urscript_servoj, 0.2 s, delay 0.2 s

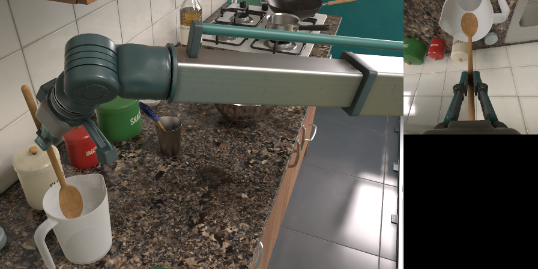R joints -45 100 267 271 -31 -73 48, 898 679 277, 65 -4 -76, 4 100 -3, 11. Torso joints 688. Base. Camera 391 1015 680, 41 -70 -59, -86 -51 0
servoj([-0.7782, 1.7537, 0.267, 0.271, -0.5379, -1.2769, 0.8349])
rq_move(226)
set_torso([0.688])
set_base([0.000, 0.000, 0.0000])

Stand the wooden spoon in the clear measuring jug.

servoj([-0.7509, 1.6904, 0.275, 0.279, -0.4688, -1.2617, 0.8234])
rq_move(252)
